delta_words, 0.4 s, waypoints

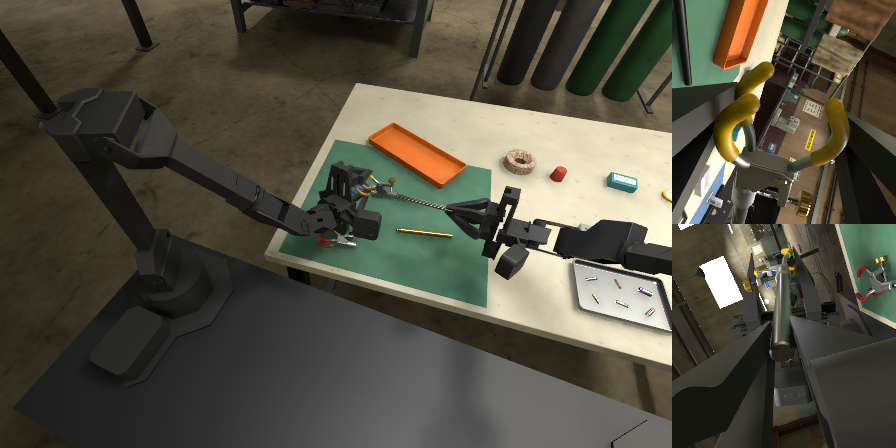R 226 497 435, -89 10 45, 4 99 -14, 9. L 69 506 524, 66 20 73, 3 -97 23, 46. Camera 639, 0 78 63, 100 0 0

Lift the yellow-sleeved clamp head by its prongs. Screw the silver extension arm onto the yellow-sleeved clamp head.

R tipnear 30 cw 3 tipleft 16 close 9 L right 0 tipaway 0 close 9
